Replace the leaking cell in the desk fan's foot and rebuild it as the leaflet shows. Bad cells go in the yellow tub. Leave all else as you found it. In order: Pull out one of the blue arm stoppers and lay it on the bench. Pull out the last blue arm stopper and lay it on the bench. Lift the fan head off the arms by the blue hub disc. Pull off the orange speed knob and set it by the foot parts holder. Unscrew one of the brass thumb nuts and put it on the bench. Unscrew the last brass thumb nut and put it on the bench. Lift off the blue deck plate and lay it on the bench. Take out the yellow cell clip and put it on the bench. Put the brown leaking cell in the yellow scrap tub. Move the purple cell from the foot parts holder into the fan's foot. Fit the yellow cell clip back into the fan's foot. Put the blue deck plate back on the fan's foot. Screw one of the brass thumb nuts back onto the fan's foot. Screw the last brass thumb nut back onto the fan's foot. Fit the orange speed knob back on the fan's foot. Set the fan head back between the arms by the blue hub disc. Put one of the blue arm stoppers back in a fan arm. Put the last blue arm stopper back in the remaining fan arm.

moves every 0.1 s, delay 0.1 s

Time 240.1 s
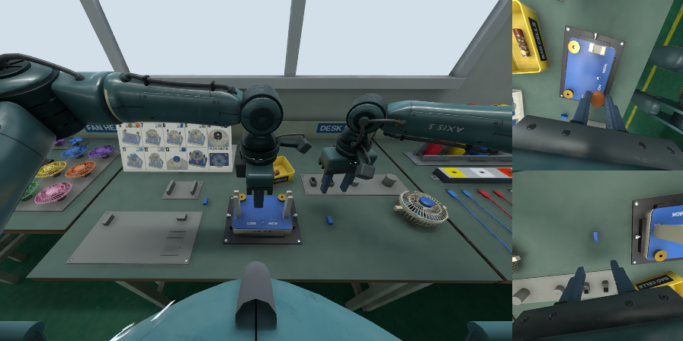C542 R554588330500600500401500485046e615526285 L502581314499600500500500400024e428520308 E500542

R532495498500481500500e516501478 L502516500500501499500
R531496498500481500500e514504480 L500508500
R531496498500481500500e512504481
R531497498500481499500
R531496497500481499500
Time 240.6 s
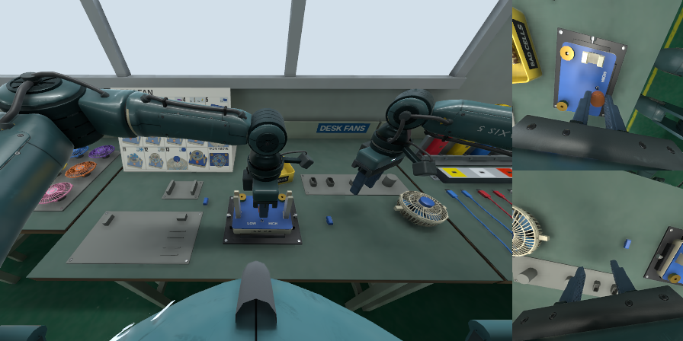C542 R571586329500600500412500452046e623528274 L504589313500600500500500400024e429524310 E500542

R536495497499481500500
R542494497499481500500
R546494498500480500500
R544494497500481500500
R541496497500481500500
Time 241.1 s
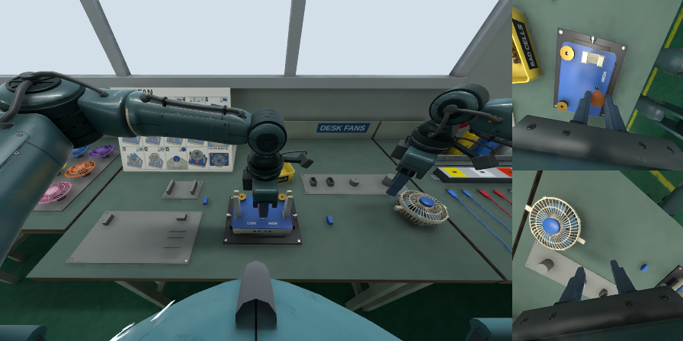C542 R592583328500600500434500425046e629531262 L504589313500600500500500400024e429524310 E500542

R538497497500481500500
R533498498500481500500
R529498498500480500500
R524500499500480500500
R519501499500481500500
